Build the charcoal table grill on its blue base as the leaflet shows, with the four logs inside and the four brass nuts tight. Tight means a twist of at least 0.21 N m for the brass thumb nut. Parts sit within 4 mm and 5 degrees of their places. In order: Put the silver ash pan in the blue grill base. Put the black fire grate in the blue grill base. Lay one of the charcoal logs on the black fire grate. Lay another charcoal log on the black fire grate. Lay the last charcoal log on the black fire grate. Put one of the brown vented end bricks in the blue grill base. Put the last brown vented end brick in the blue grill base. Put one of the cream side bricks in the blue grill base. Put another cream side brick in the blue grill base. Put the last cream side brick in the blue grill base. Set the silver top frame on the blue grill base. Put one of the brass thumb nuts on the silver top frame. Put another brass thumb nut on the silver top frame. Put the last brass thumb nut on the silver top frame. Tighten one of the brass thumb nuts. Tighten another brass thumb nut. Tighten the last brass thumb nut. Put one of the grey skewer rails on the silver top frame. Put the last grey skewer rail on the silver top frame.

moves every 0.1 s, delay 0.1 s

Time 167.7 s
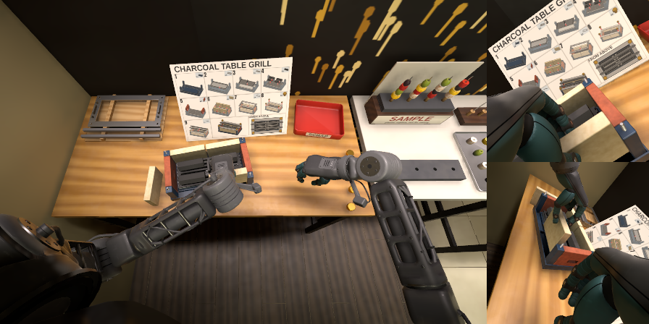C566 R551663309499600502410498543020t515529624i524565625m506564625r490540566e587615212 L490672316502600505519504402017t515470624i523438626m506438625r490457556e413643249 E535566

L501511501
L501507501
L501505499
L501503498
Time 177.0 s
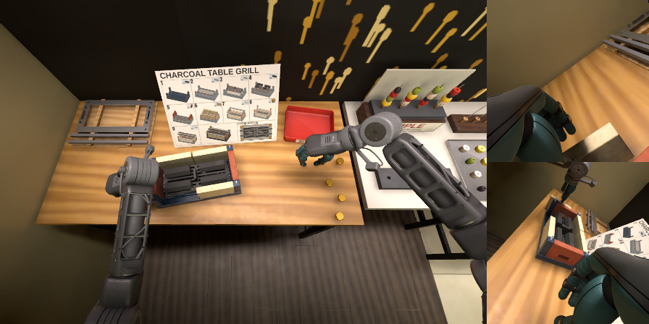C567 R551659318500600500401500517020t515529624i524565625m506564625r490540566e621611241 L408682303496600501600504500032t515477624i523430626m506431626r490460566e431648212 E500566

L500516500
L500511500
L500506500
hold
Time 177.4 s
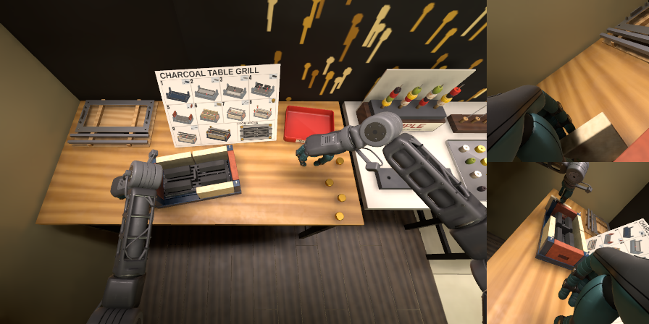C567 R551659318500600500401500517020t515529624i524565625m506564625r490540566e621611241 L408688303496600501600504500032t515477624i523430626m506431626r490460566e431648212 E500566

hold
hold
Lt500495500i501506500m500506500
hold
Lt500495500i500507500m500506500
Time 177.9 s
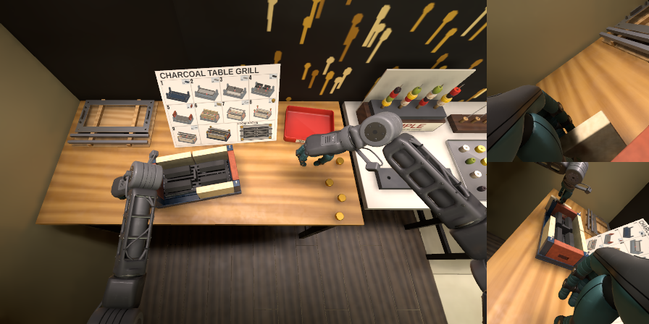C567 R551659318500600500401500517020t515529624i524565625m506564625r490540566e621611241 L408688303496600501600504500023t515473624i524434626m506435626r490460566e431648212 E500566

Lt500496500i500507500m500506500
Lt500496500i500507499m500501499
Lt500495499i499503499m500502499
Lt501487496i499505498m500505497r500500497
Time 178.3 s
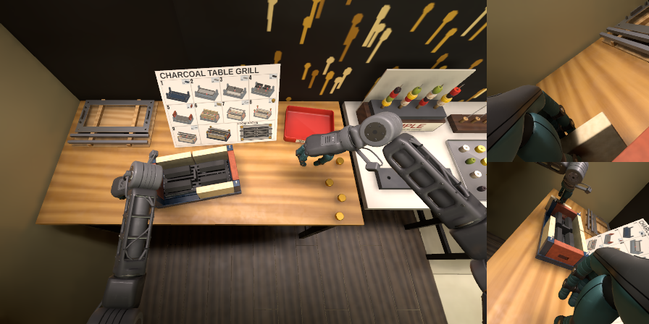C567 R551659318500600500401500517020t515529624i524565625m506564625r490540566e621611241 L408688303496600501600504500019t515472625i524438626m506437625r490460566e431648212 E500566

Lt502480493i498509496m499509496
Li498510496m499510496r500500497
Lt502481494i498512496m499511496r500500497
hold
